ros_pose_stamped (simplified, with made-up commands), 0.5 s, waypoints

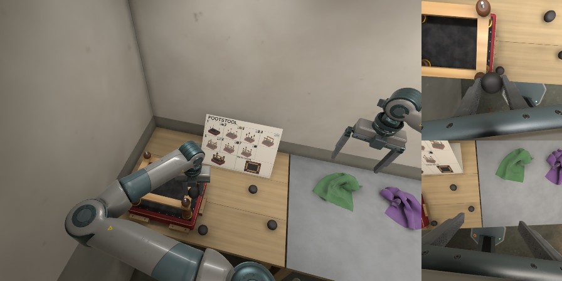R 603 32 516, 0 0 -100, 0 -100 0, 128. L 356 538 296, 0 0 -100, 40 -92 0, 48. Base. Camera -44 301 1176, 59 25 -76, 42 -91 3
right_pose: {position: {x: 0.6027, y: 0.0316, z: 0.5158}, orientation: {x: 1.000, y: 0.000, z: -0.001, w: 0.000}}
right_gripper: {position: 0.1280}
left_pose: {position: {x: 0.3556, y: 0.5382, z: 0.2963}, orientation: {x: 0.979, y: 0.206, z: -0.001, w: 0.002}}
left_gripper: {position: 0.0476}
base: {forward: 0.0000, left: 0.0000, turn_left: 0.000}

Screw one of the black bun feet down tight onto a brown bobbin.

right_pose: {position: {x: 0.6026, y: 0.0318, z: 0.5159}, orientation: {x: 1.000, y: 0.000, z: -0.001, w: 0.001}}
left_pose: {position: {x: 0.3012, y: 0.7057, z: 0.2816}, orientation: {x: 0.865, y: 0.502, z: 0.002, w: 0.000}}
left_gripper: {position: 0.0376}
base: {forward: 0.0000, left: -0.0001, turn_left: 0.000}
